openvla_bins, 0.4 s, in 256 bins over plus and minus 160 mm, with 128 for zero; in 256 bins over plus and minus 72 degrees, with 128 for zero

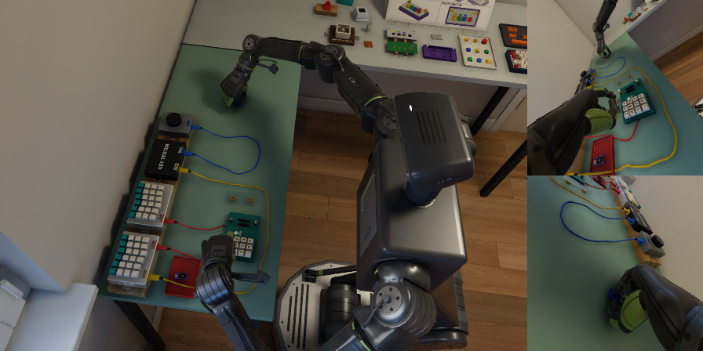R -97 -248 1524, -6 57 82, -65 60 -47, 7, tips 17 30 106, 18 61 108, 7 43 74, -10 40 66, -21 39 60. L -98 214 1112, -5 41 91, 3 91 -41, 0, tips 33 -78 94, 29 -110 121, 6 -40 64, -10 -38 59, -22 -38 55. Base. Camera 1140, 4 -55 -84

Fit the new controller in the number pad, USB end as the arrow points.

128 124 123 128 128 128 10 129 129 128 129 127 128 128 128 125 128 128 124 129 128 126 128 128 128 128 128 128 0 128 128 128 128 128 128 128 128 128 128 128 128 128 128 128 128 128 128
